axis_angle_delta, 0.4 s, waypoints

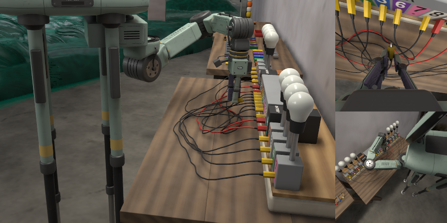R 523 -190 128, -1 1 -100, -23 -97 0, 14. Base. Camera -55 -1389 588, 25 90 -37, 97 -26 2

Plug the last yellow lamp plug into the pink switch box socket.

position: 2.6 -4.3 -2.7; rotation: -0.02 0.00 -1.00 10.7; gripper: 0.0
base: 0.0 0.0 0.0
